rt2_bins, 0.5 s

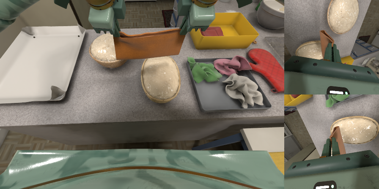R 493 -132 268, 42 2 -91, -91 -4 -42, 5. L 483 83 266, 41 -5 -91, 90 -12 41, 3. Base. Head 0 60. Camera 119 0 497, 50 0 -87, 0 -100 0

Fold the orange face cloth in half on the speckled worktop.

0 128 128 128 128 128 128 239 128 128 128 128 128 128 255 138 22 120 128 128
